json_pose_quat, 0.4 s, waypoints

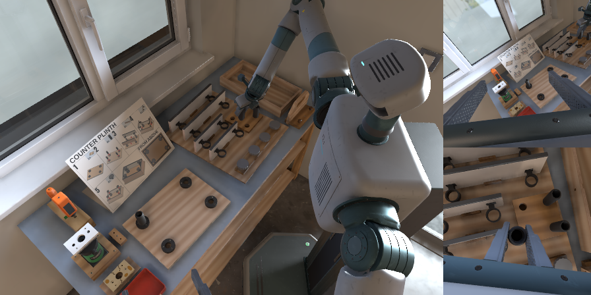R 328 -575 153, 23 -33 -92, -81 -59 0, 31. L 505 321 546, 44 -80 -41, -90 -38 -21, 128. Base. Camera 383 482 1205, 2 -62 -78, -100 -4 0
{"right": {"position": [0.328, -0.575, 0.153], "rotation": [0.093, 0.872, -0.445, 0.182], "gripper": 0.031}, "left": {"position": [0.505, 0.321, 0.546], "rotation": [0.221, 0.668, -0.508, 0.496], "gripper": 0.128}, "base": [0.000, 0.000, 0.000]}

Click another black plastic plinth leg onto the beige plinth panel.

{"right": {"position": [0.438, -0.445, 0.174], "rotation": [0.053, 0.941, -0.269, 0.196], "gripper": 0.000}, "left": {"position": [0.506, 0.321, 0.546], "rotation": [0.221, 0.668, -0.509, 0.496]}}
